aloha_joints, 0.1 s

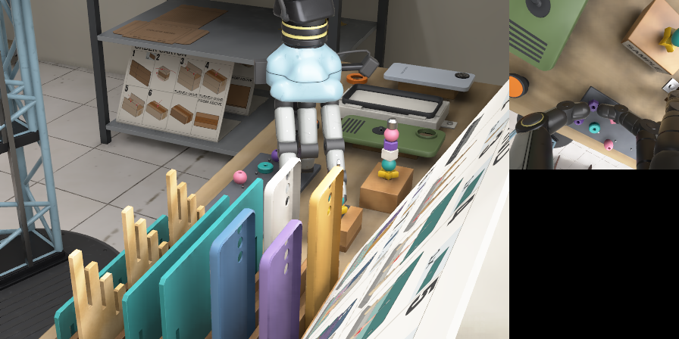R joints -30 48 -15 111 27 24 33, 633 189 19, 0 -1 -100, 79 -61 0, 10, tips 0 -19 158, 30 123 159, 0 14 160, -30 120 161. Torso joints 523. Camera 1310 -550 531, -64 61 -47, 69 72 0
[-0.526, 0.846, -0.256, 1.943, 0.478, 0.414, 0.569, 0.06, 0.000, -0.019, 0.158, 0.030, 0.123, 0.159, 0.000, 0.014, 0.160, -0.030, 0.120, 0.161, 0.523]

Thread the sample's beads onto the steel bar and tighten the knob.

[-0.537, 0.819, -0.271, 1.948, 0.466, 0.438, 0.575, 0.00, 0.000, -0.016, 0.157, 0.030, 0.115, 0.165, 0.000, 0.010, 0.158, -0.030, 0.114, 0.166, 0.523]
